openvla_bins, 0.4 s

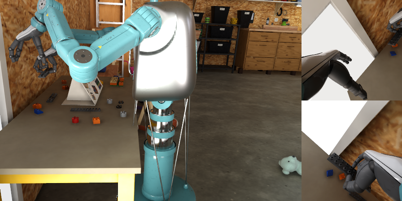R -532 -135 1314, -5 95 30, -99 -2 -12, 16, tips 17 25 107, 17 67 108, 6 44 64. L -476 -161 1015, -5 95 30, 99 7 -7, 96, tips 15 12 123, 21 -106 124, 4 -106 125. Base. Camera 1223, 5 -95 -31

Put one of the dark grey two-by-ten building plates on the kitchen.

126 58 137 128 128 128 2 128 128 128 128 128 128 128 128 128 128 128 128 128 128 128 255 128 128 128 128 128 128 128 128 128 128 128 128
